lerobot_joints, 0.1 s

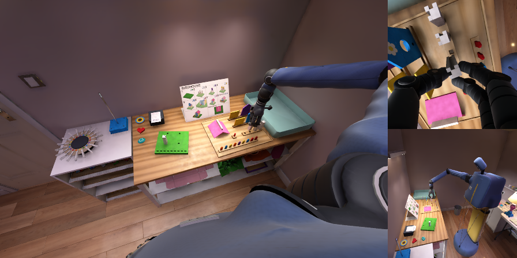R joints 94 75 -120 93 -63 -1 -46, 622 -696 139, 1 1 -100, -90 45 -1, 8, tips 0 -16 176, 15 20 179, -15 9 175. Torso joints 859. Base. Head -22 50. Camera 126 -40 910, 59 -23 -77, -37 -93 -1
{"j1.pos": 93.6, "j2.pos": 75.4, "j3.pos": -120.4, "j4.pos": 93.1, "j5.pos": -62.6, "j6.pos": -0.8, "j7.pos": -46.2, "grip.pos": 5, "thumb_x.pos": 0.0, "thumb_y.pos": -16.4, "thumb_z.pos": 175.9, "index_x.pos": 15.2, "index_y.pos": 19.5, "index_z.pos": 178.7, "middle_x.pos": -15.2, "middle_y.pos": 9.3, "middle_z.pos": 175.1, "t1.pos": 859.0, "forward.pos": 0.0, "left.pos": 0.0, "turn_left.pos": 0.0, "pan.pos": -21.9, "tilt.pos": 50.0}

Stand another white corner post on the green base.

{"j1.pos": 95.8, "j2.pos": 73.2, "j3.pos": -120.6, "j4.pos": 97.3, "j5.pos": -65.1, "j6.pos": -1.7, "j7.pos": -44.2, "grip.pos": 0, "thumb_x.pos": 0.0, "thumb_y.pos": -7.6, "thumb_z.pos": 171.7, "index_x.pos": 15.2, "index_y.pos": 6.3, "index_z.pos": 174.3, "middle_x.pos": -15.2, "middle_y.pos": 8.9, "middle_z.pos": 174.9, "t1.pos": 859.7, "forward.pos": -0.1, "left.pos": -0.1, "turn_left.pos": 0.0, "pan.pos": -21.9, "tilt.pos": 49.9}
